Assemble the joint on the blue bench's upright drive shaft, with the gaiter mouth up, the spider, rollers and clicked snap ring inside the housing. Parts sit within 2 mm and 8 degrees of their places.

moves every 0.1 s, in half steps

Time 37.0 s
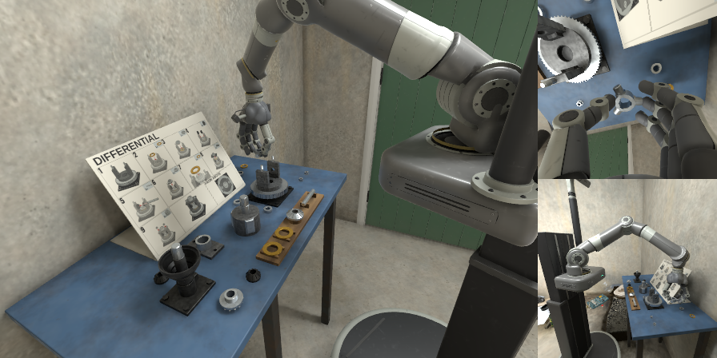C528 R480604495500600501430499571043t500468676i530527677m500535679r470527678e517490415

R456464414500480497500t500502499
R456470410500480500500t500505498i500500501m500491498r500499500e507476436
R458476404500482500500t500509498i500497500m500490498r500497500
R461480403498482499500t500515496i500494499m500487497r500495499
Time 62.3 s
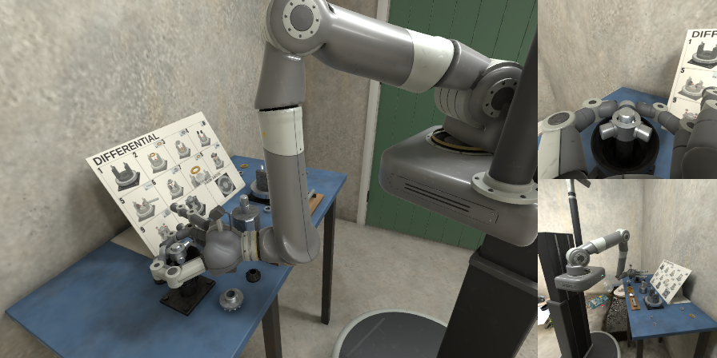C528 R435604362400502499499500600024t500474657i530619662m500522659r470620661e508506386

R507500500t500505499i500492506m500492498r500492506
R509500501i500492506r500492506
R507500500i500492506m500492497r500492506
R506500499t500505498i500492505r500492505
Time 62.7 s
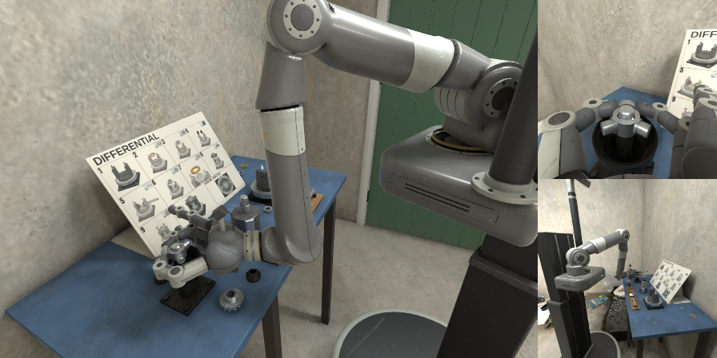C528 R436604363400502499499500600024t500474658i530611668m500521660r470611668e508506386

Ri500493504r500493505
Ri500497502r500496503
Ri500495503r500496502
Rt500504498m500493497r500499500
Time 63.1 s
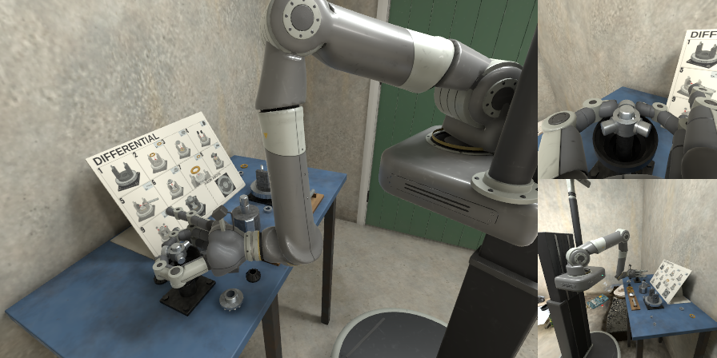C528 R436604362400502499499500600024t500474658i530604672m500521660r470603673e508506386

Rt500502499i500498501m500497499r500501499
Rt500499500i500502498m500501500
Rt500498500i500503498m500502500r500506497
Rt500497500m500503500
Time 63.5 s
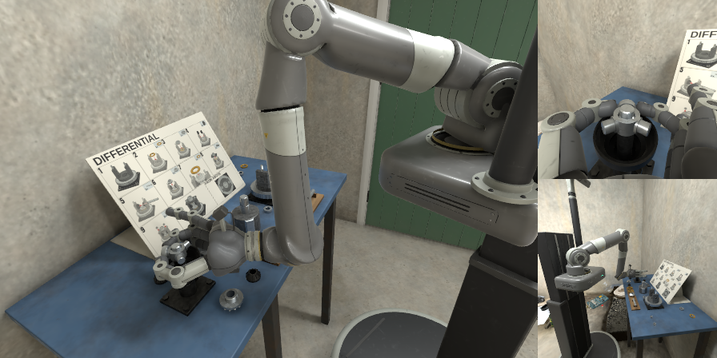C528 R437604362400502499499500600028t500473658i530604672m500523660r470603673e508506385

Rt500496500m500503500r500505497
hold
Rt500499500i500508495m500502500r500509494
Ri500513491
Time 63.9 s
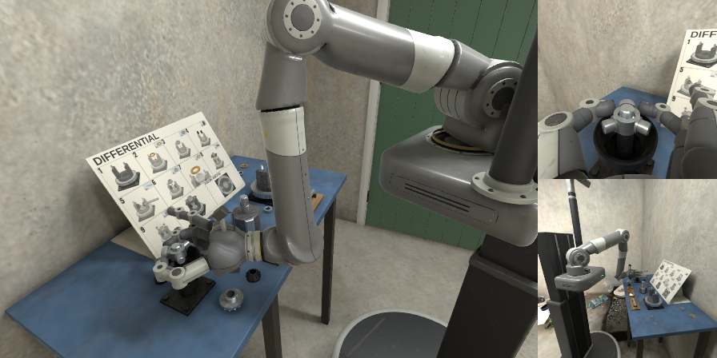C528 R437604362400502498498500600033t500470658i530609669m500526660r470610669e508506385

Ri500514490r500513490
Rt500501500i500512491
Rr500509492
Ri500504496r500508493
